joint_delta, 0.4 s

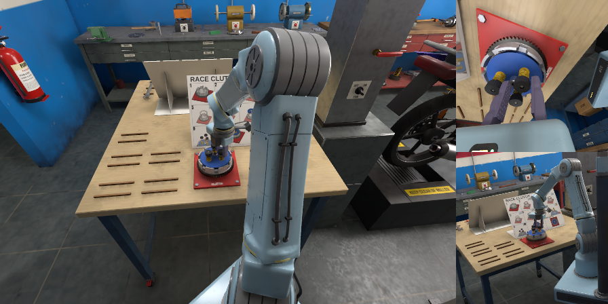R joints 51 22 27 114 -28 55 -119, 437 -217 107, 0 0 -100, -100 5 0, 34. Torso joints 456. Head -40 42. Camera 4 131 610, 57 -48 -67, -64 -76 0

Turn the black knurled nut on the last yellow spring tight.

R535514544490470510295481 E501500
